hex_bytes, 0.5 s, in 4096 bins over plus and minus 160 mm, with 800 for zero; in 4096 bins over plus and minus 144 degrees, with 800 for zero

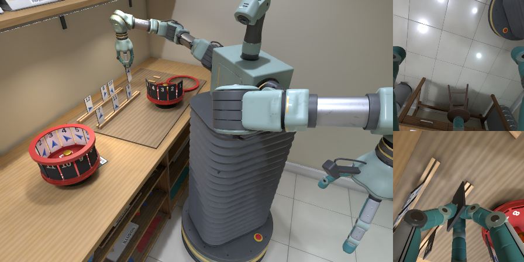R -365 568 1327, 2 100 4, 97 -1 -25, 0, tips 0 -10 146, 5 4 146, -5 4 146. L 329 419 295, 0 100 0, -43 0 90, 142, tips 0 82 147, 71 -41 147, -71 -41 147. Base. Camera 759, 2 61 79, 100 -3 0

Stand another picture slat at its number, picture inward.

4FABE87EE7DE83378DF428008008008008008008008008008057F9804800800800000800800800800800800800800800800800800
